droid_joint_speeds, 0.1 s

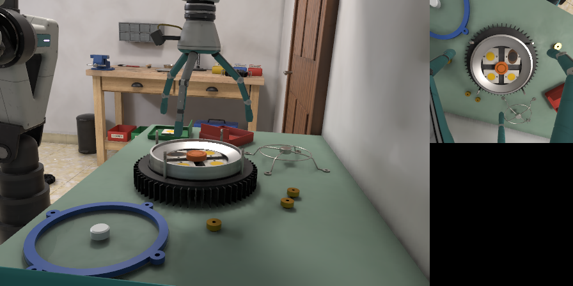R joints 123 52 -98 118 109 -93 -14, 537 -209 128, 1 0 -100, 19 98 0, 175, tips 0 -114 188, 99 57 188, -98 57 188. Torso joints 255. Base. Camera 612 -910 294, -5 96 -28, 100 7 4

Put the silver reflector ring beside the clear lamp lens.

[-0.16, 0.04, -0.07, 0.10, -0.18, 0.14, 0.03, 0.00, 0.000, 0.000, 0.000, 0.000, 0.000, 0.000, 0.000, 0.000, 0.000, 0.000, 0.000, 0.000, 0.00]
